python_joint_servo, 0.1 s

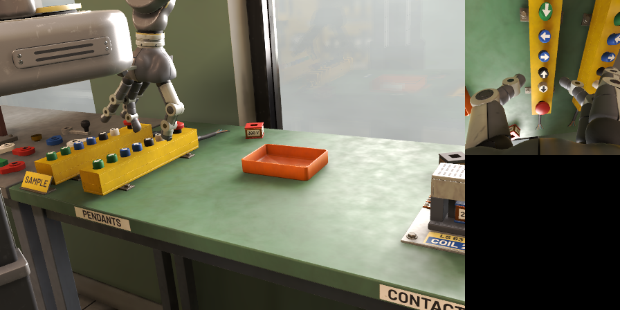R joints 18 71 65 131 112 -62 -168, 322 274 93, -12 8 -99, -34 93 12, 67, tips 0 -46 176, 30 116 165, 0 44 178, -30 114 166. Torso joints 925. Base. Camera -110 -714 371, 51 79 -32, 82 -57 -10
arm.servo_j([0.314, 1.242, 1.136, 2.279, 1.952, -1.077, -2.939])
arm.gripper.move(0.067)
arm.move_thumb(0.000, -0.046, 0.176)
arm.move_index(0.030, 0.116, 0.165)
arm.move_middle(0.000, 0.044, 0.178)
arm.move_ring(-0.030, 0.114, 0.166)
torso.move(0.925)
base.move(0.000, 0.000, 0.000)

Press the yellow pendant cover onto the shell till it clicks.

arm.servo_j([0.434, 1.156, 1.214, 2.337, 2.059, -1.078, -2.940])
arm.gripper.move(0.069)
arm.move_thumb(0.000, -0.047, 0.176)
arm.move_index(0.030, 0.125, 0.157)
arm.move_middle(0.000, 0.045, 0.178)
arm.move_ring(-0.030, 0.124, 0.158)
